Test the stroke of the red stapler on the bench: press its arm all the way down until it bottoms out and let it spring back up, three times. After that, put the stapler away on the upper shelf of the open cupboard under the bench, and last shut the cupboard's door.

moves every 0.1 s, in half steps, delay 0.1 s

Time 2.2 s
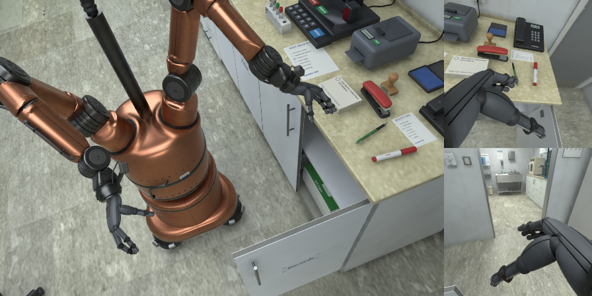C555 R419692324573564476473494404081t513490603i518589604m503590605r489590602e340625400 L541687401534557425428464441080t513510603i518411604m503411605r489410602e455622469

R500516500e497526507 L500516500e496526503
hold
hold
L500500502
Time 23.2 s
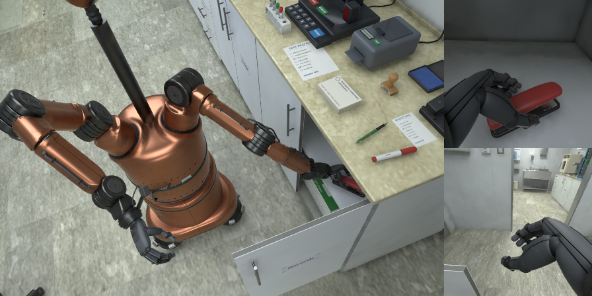C555 R434710319572569498503494400027t513518605i518558606m503558606r489558602e346639385 L585828424558570458440501420056t513495605i518426606m503426606r489426602e494740423

R541536482501476504500t500504500i500496500m500496500r500496500 L445454523i500501500
R543536481501476506500t500504500 L435448498m500501500
R541538482501476506500t500504498i500496498m500497499 L429446471500498500500
R543538481501474504500t500502500i500499500m500499500 L434450445e459440435
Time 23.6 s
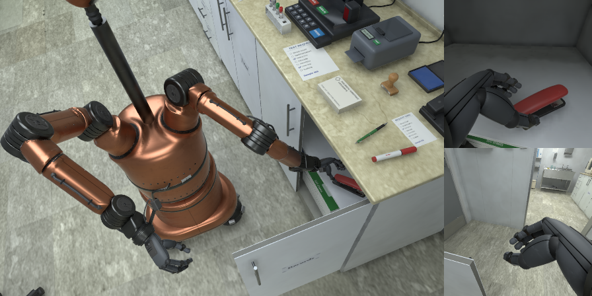C555 R444719315568572514524496403012t513527604i518551605m503552605r490552602e351650372 L570817425558570458441500420056t513495605i518427606m503426606r489426602e493720410

R543538481501474504500 L440452434500496500500e449450435
R543540481501476504500i500501500 L443456428e443454440
R548540485501476504500 L443454428500498500500
R550542486501476506500 L444452429500498500500
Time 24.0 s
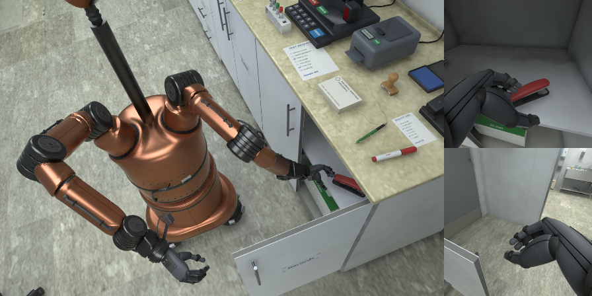C555 R453727312563574526540498408012t513527605i518551605m503552606r490552602e355660365 L559808412558570458442500418056t513495605i518427606m503427606r489426602e484712400

R555544491501478506500 L446446431
R558544495501482504500 L449438437500498500500
R559544501500486502500 L452432444
R558542507500490500500 L458428451
